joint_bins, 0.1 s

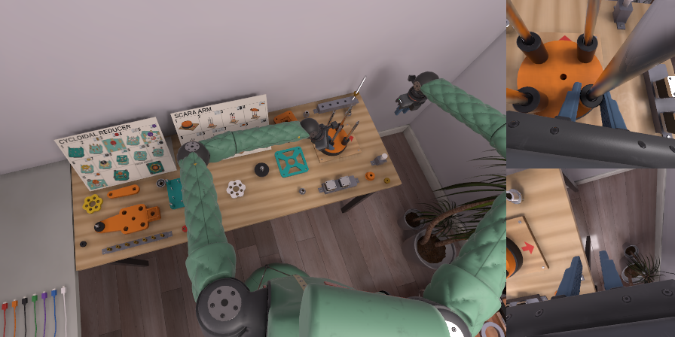R joints 98 43 -123 72 104 -65 5, 936 -438 180, 1 0 -100, 33 -94 0, 28. L joints 69 25 -93 89 -93 41 153, 786 -138 91, 6 -64 -77, -100 -8 -1, 29. Torso joints 787. Base. Camera 170 178 1329, 35 3 -94, 8 -100 0

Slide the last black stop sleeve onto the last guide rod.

128 128 128 128 128 128 128 64 128 128 128 128 128 128 128 102 128 128 128 128
